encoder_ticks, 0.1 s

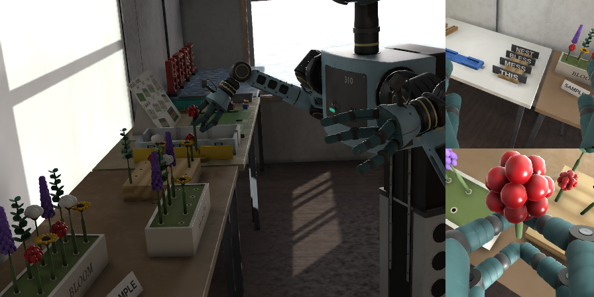R joints -43 36 68 126 79 -74 70, 352 -512 257, 72 5 -69, 7 -100 1, 2, tips 18 -10 130, 19 9 131, -19 5 130, -19 -5 130. L joints -12 30 70 141 -98 80 -92, 375 428 437, 96 -14 -23, -11 -99 13, 112, tips 19 66 131, 19 -66 131, -19 -66 131, -19 66 131. Torso joints 770. Base. Camera 900 1300 752, -31 -90 -29, -94 35 -8
1559,2455,2820,3486,2944,1207,2850,2,18,-10,130,19,9,131,-19,5,130,-19,-5,130,1913,2391,2850,3658,937,2964,997,112,19,66,131,19,-66,131,-19,-66,131,-19,66,131,770,0,0,2048

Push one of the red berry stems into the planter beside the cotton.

1555,2433,2718,3507,2949,1251,2769,0,18,5,122,19,-16,117,-19,-17,117,-19,17,117,1913,2392,2850,3657,937,2964,997,112,19,66,131,19,-66,131,-19,-66,131,-19,66,131,770,0,0,2048
